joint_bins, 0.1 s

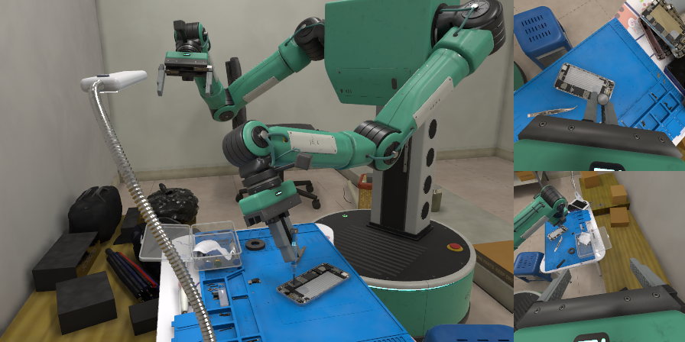R joints 34 47 -11 118 -108 83 -11, 594 -278 328, 54 50 -68, 73 -68 8, 110. L joints 45 -16 1 57 -40 -107 98, 713 174 73, -3 45 -89, 99 10 2, 9. Torso joints 387. Camera 1198 578 410, -68 -68 -28, -70 71 -3

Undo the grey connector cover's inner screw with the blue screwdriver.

128 128 128 128 128 128 128 255 129 128 128 129 128 126 127 1 128
